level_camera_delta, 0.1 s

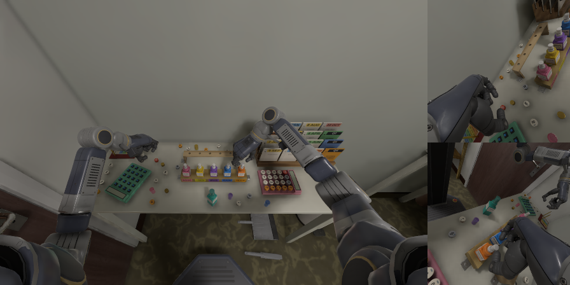R 126 571 389, 0 100 0, -91 0 -42, 15, tips 18 26 106, 17 68 107, 6 44 74, -10 40 66, -21 39 60. L -278 539 409, 0 100 0, -49 0 -87, 14, tips 17 -26 106, 17 -68 108, 7 -43 74, -10 -40 65, -22 -39 59. Base. Head 0 48. Camera 693, 0 74 67, 100 0 0

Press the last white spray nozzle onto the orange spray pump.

R501515500500500500494t500505500i500496500m500500499r500500500l500500500 L500500500500500500501t500500500i500500500m500500499r500500500l501500500 B500500500 E500500
